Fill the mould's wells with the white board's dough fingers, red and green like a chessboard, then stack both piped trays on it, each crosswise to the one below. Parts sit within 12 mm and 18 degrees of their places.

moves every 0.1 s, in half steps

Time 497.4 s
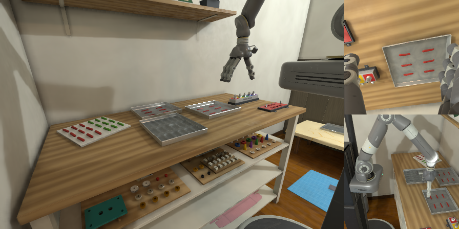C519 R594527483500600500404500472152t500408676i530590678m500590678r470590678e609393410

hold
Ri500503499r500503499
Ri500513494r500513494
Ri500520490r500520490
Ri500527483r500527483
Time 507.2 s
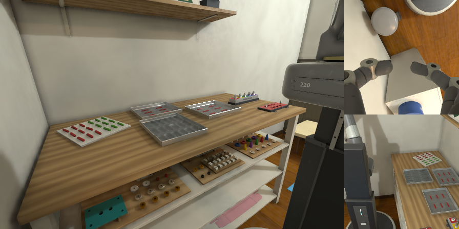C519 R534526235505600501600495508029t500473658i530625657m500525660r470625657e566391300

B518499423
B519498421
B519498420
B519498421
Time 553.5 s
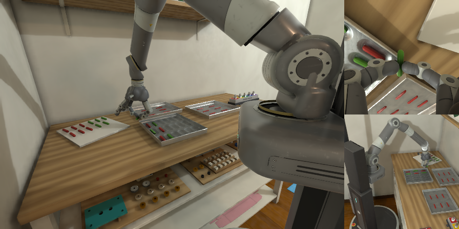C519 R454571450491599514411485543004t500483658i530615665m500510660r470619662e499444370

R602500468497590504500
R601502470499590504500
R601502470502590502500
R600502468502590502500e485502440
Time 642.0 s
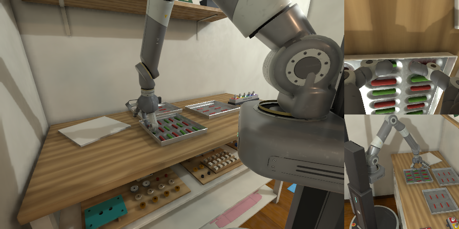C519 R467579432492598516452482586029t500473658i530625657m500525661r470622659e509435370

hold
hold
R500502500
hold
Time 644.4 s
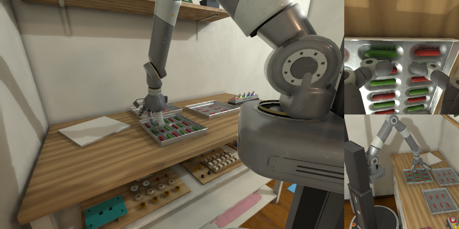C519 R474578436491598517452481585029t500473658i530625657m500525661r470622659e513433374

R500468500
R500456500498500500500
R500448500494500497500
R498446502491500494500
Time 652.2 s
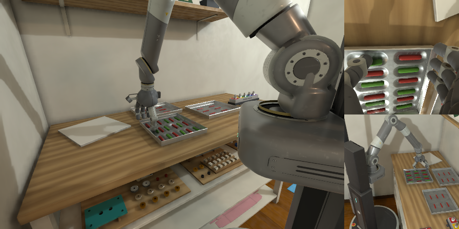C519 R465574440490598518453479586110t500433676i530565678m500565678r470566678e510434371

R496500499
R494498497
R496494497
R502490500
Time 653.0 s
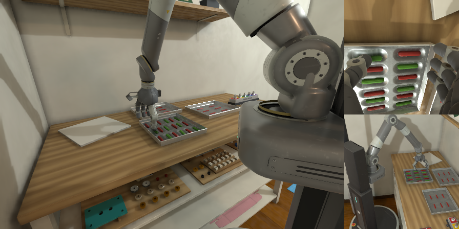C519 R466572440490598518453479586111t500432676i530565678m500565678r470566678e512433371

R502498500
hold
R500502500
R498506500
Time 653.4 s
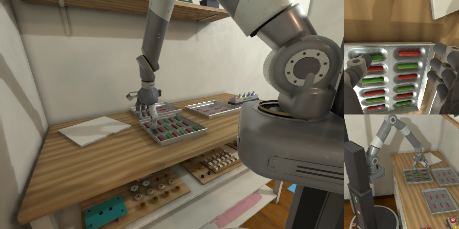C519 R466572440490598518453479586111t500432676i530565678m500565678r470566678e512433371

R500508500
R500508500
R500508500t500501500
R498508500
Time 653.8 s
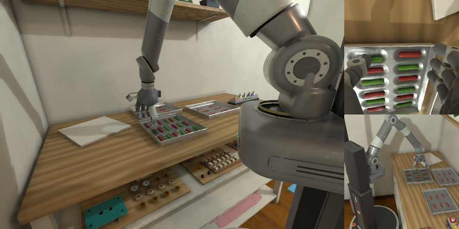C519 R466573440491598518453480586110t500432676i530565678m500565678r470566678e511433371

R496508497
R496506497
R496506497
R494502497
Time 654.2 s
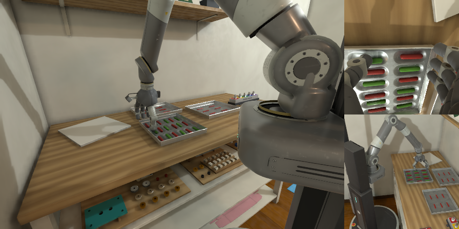C519 R465573439491598518453480586110t500433676i530565678m500565678r470566678e510434371

R493500497
R496494497
R500488500
R506488503
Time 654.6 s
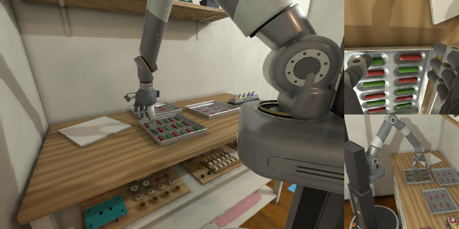C519 R464572439490598518453479586110t500433676i530565678m500565678r470566678e511433370

R509492506
hold
hold
R500500500
hold
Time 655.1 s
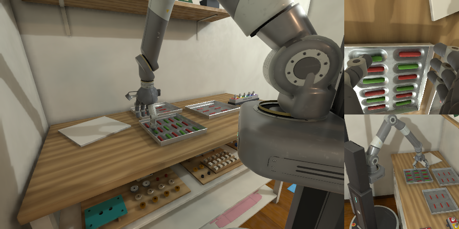C519 R465571440490598518453479586110t500433676i530565678m500565678r470566678e512433370

R500498502
R493486513496500499500
R487474526494500497500
R482476539493500495500
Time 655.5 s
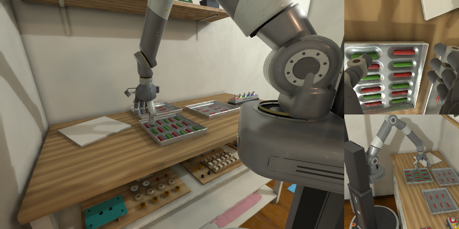C519 R463567443492598516452482586110t500433676i530565678m500565678r470566678e512433372

R479484547491500494500
R479494547491500496500
R483500537493500497500
R490502521
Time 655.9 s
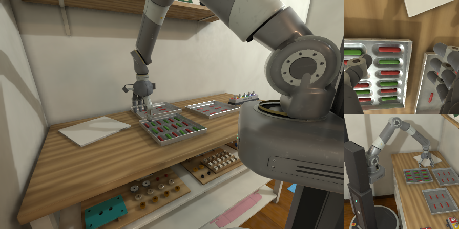C519 R459566452495599510452489587110t500433676i530566678m500565678r470566678e508439379

R497500506498500500500
hold
hold
Rt500499500
Rt500491499i500508499m500509499r500508499
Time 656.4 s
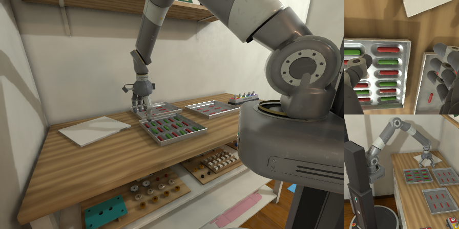C519 R459566453495599509452490587110t500432676i530566678m500565678r470566678e508440380

Rt500473495i500526495m500526495r500526495
Rt500461488i500542487m500542487r500540488
Rt500459482i500542483m500542483r500538485
Rt500470484i500528486m500528486r500526487
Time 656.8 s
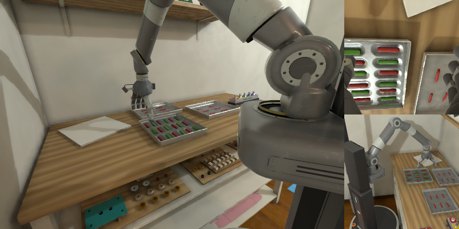C519 R459566453495599509452490587152t500397667i530605668m500605668r470603669e508440380

Rt500483489r500516491
Rt500495496i500505497
Rt500498498
Rt500497497
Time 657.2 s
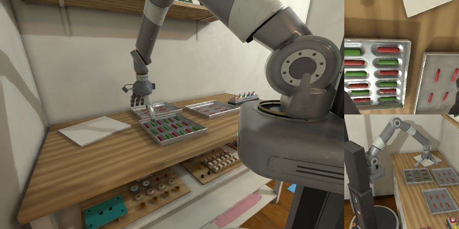C519 R459566453495599509452490587152t500383658i530618660m500618661r470619660e508440380

R500502500
R500516498
R501532496
R502540498
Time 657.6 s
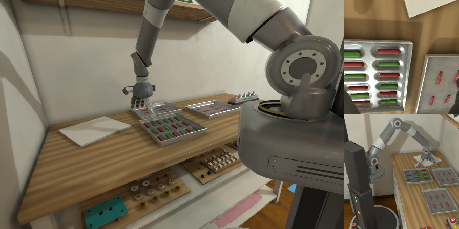C519 R459570452495599509452490587152t500381656i530618660m500618661r470619660e507441380

R502540500
R500532500
R498522500
R500514500
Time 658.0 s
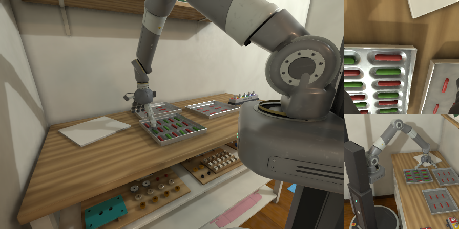C519 R460577452495599509452490587152t500380656i530618660m500618661r470619660e505445383

R500510500
R498504498
R496502497
R494500497
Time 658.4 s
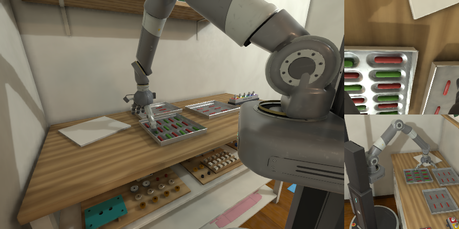C519 R459578452495599509452490587152t500380656i530618660m500618661r470619660e504445383

R494500497
hold
hold
hold
R501500504
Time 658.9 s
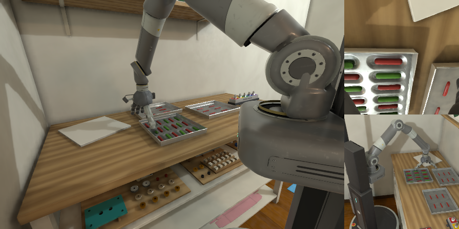C519 R459578452495599509452490587152t500380656i530618660m500618661r470619660e504445383

R502500509
R503502507
R502504502
R500504498
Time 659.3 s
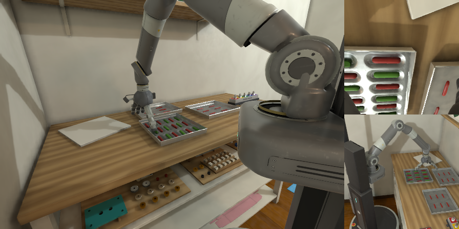C519 R459579453495599509452490587152t500380655i530618660m500618661r470619660e504446384

R496502497
R494502497
hold
R498500498
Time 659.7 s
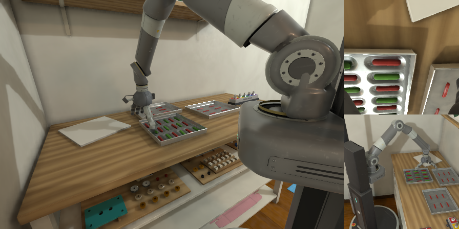C519 R458579452495599509452490587152t500380655i530618660m500618661r470619660e503446383

hold
hold
hold
R500502500
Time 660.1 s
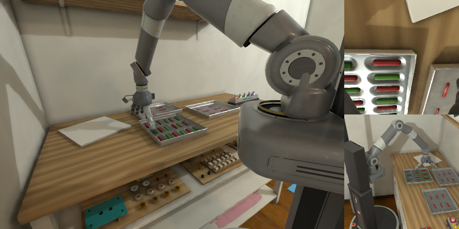C519 R458579452495599509452490587152t500380655i530618660m500618661r470619660e503446383

R500504500
R502504500
R502504500t500500501
Rt500501501
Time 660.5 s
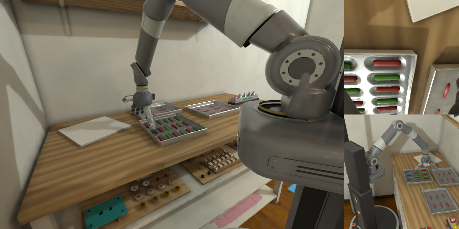C519 R458580452495600509452490587152t500379655i530618660m500618661r470619660e503447384

hold
hold
hold
Rt500501501
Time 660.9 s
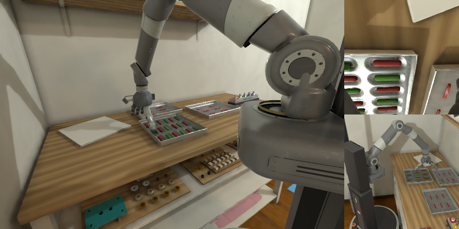C519 R458580452496600508452490587152t500380655i530618660m500618661r470619660e503447384

R500500502504498503500
R502498502506498503500
R502496500506500503500t500502502
R502500500
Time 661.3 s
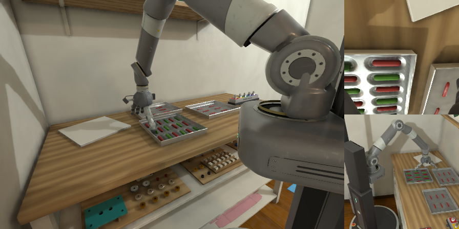C519 R458579452494599510452488587152t500379655i530618660m500618661r470619660e504446383

Rt500502502
hold
hold
hold
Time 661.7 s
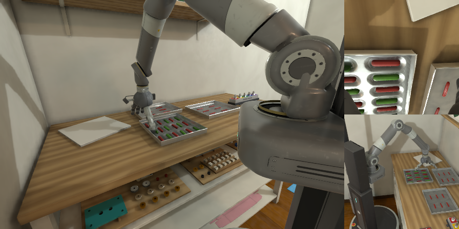C519 R458579452494599511453487587152t500380656i530618660m500618661r470619660e504446383

hold
hold
Rt500501500
hold
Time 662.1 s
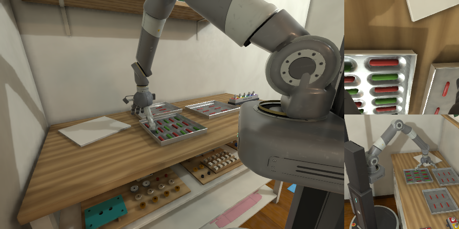C519 R458579452494599511453487587152t500381656i530618660m500618661r470619660e504446383

hold
hold
R500500500502498500500
R498500500
R496498499
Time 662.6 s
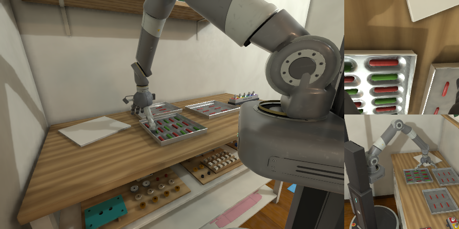C519 R458579452494599511452487587152t500381656i530618660m500618661r470619660e504445382

R494498499
hold
R498500498
hold
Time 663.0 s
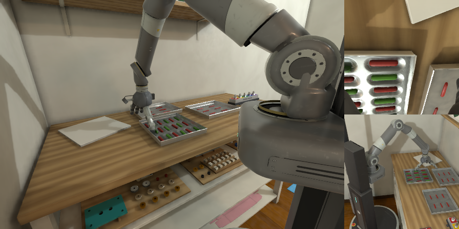C519 R458579452494599512452487587152t500381656i530618660m500618661r470619660e503445382

hold
R498496500
R494492497
R496490497t500499500
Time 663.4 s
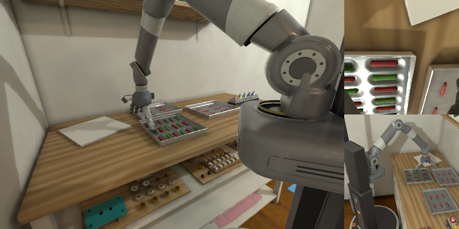C519 R457578451494599512452487586152t500381656i530618660m500618661r470619660e503445382

R498490500
R502488502
R504488503
R504492501
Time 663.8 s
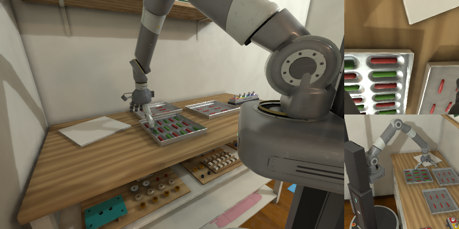C519 R457576452494599512452486586152t500380656i530618660m500618661r470619660e504444381

hold
hold
R515500507
R528502515
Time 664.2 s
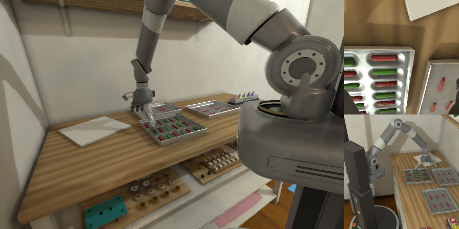C519 R458575452494599512452487587152t500380656i530618660m500618661r470619660e505443381

R524506515
R511508506
R502510500
R496508497
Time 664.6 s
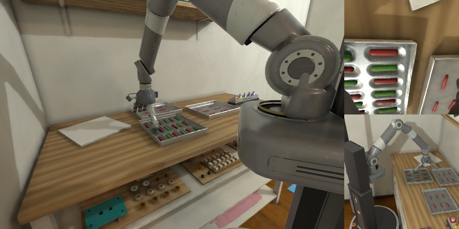C519 R462577454494599512452487587152t500380656i530618660m500618661r470619660e506443383

R493504497
R489502494t500501500
R487500493
R485500493
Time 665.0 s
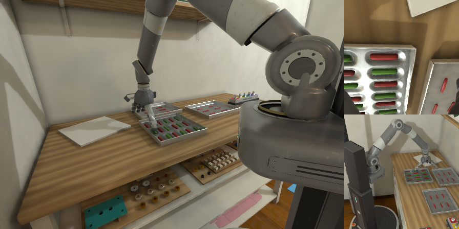C519 R459577453494599511452487587152t500380655i530618660m500618661r470619660e505444383

R485502491
R487502492t500501501
R491500494t500501501
R496496499
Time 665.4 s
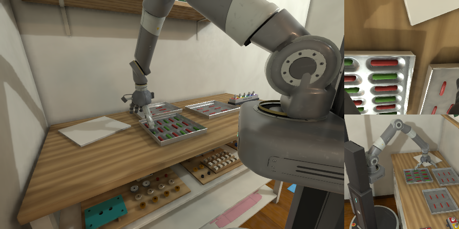C519 R457577451494599512452487587152t500380655i530618660m500618661r470619660e504445381

R500486500t500501501
R502478500
R504484501
Rt500499500
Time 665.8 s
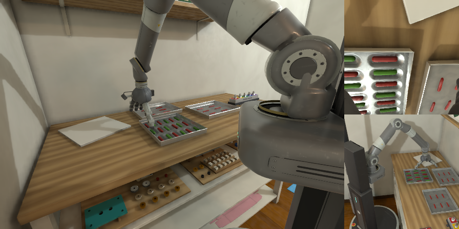C519 R457574451494599512452487587152t500381656i530618660m500618661r470619660e505443380

hold
hold
R500484500
R500468502500504500500t500501500
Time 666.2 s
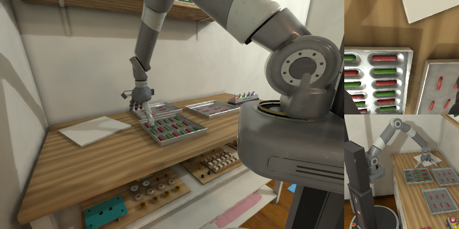C519 R457573452494599512452487587152t500380656i530618660m500618661r470619660e505442380

R507454505498516500500
R515450507496534499500
R524452513494558499500
R535460521494576497500e483506481
